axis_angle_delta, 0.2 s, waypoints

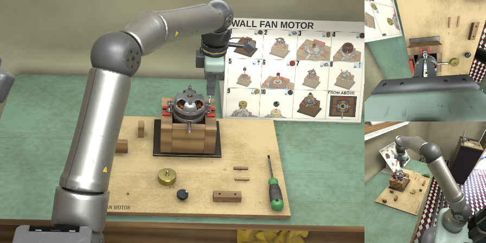R 574 -291 202, 0 0 -100, -100 0 0, 8. Base. Camera -701 -164 1191, 76 -3 -65, -1 -100 4

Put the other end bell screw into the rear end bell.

position: 0.0 0.0 -0.6; rotation: 0.56 -0.74 0.37 0.4; gripper: 0.0
base: 0.0 0.0 0.0
